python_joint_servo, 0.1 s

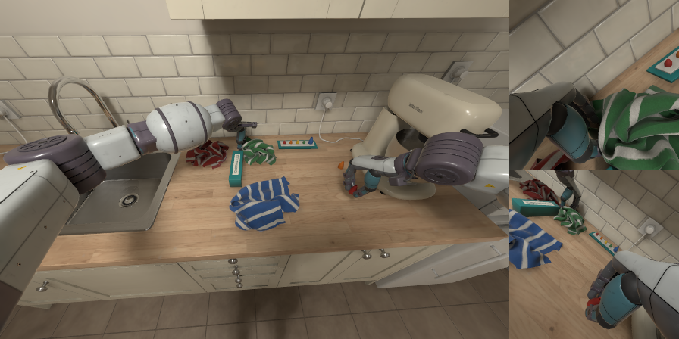R joints 66 93 -55 135 -120 50 -138, 525 -370 999, -1 1 -100, 98 21 -1, 12, tips 21 38 153, 29 70 154, 6 72 154. L joints 100 25 -87 81 49 -62 54, 885 1 935, 1 0 -100, -99 17 -1, 34, tips 21 -31 153, 30 -85 154, 6 -86 154. Torso joints 483. Base. Head -5 45. Camera 195 -7 1449, 70 -6 -71, -9 -100 0
right.servo_j([1.156, 1.616, -0.962, 2.357, -2.098, 0.881, -2.408])
right.gripper.move(0.012)
right.move_thumb(0.021, 0.038, 0.153)
right.move_index(0.029, 0.070, 0.154)
right.move_middle(0.006, 0.072, 0.154)
left.servo_j([1.745, 0.445, -1.514, 1.415, 0.863, -1.074, 0.949])
left.gripper.move(0.034)
left.move_thumb(0.021, -0.031, 0.153)
left.move_index(0.030, -0.085, 0.154)
left.move_middle(0.006, -0.086, 0.154)
torso.move(0.483)
base.move(0.000, 0.000, 0.000)
head.move(-0.086, 0.785)

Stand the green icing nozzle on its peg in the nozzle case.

right.servo_j([1.162, 1.603, -0.953, 2.353, -2.091, 0.899, -2.412])
right.gripper.move(0.000)
right.move_thumb(0.022, 0.048, 0.150)
right.move_index(0.029, 0.064, 0.152)
right.move_middle(0.006, 0.067, 0.152)
left.servo_j([1.743, 0.445, -1.514, 1.415, 0.861, -1.073, 0.949])
left.move_thumb(0.022, -0.030, 0.153)
left.move_middle(0.006, -0.085, 0.154)
